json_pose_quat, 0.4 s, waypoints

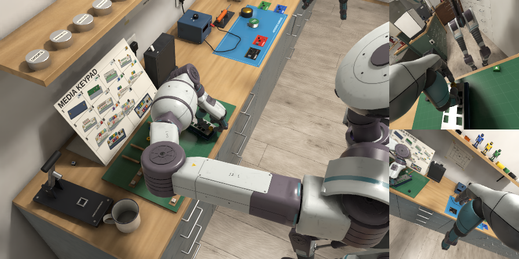R 327 -561 404, 0 0 -100, 100 -9 0, 119, tips 21 -14 152, 30 130 154, 6 130 155. L 579 -139 39, 1 1 -100, 98 18 1, 7, tips 24 -38 133, 27 -77 136, 9 -55 87. Camera 262 696 1097, 27 -58 -77, -90 -43 1
{"right": {"position": [0.327, -0.561, 0.404], "rotation": [0.000, -0.739, -0.674, -0.002], "gripper": 0.119, "thumb": [0.021, -0.014, 0.152], "index": [0.030, 0.130, 0.154], "middle": [0.006, 0.130, 0.155]}, "left": {"position": [0.579, -0.139, 0.039], "rotation": [0.001, -0.640, -0.769, -0.009], "gripper": 0.007, "thumb": [0.024, -0.038, 0.133], "index": [0.027, -0.077, 0.136], "middle": [0.009, -0.055, 0.087]}}

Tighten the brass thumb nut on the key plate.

{"right": {"position": [0.326, -0.561, 0.405], "rotation": [0.000, -0.739, -0.674, -0.001]}, "left": {"position": [0.582, -0.137, 0.041], "rotation": [0.002, -0.268, -0.964, -0.001], "thumb": [0.024, -0.039, 0.133], "index": [0.027, -0.076, 0.135], "middle": [0.009, -0.055, 0.089]}}
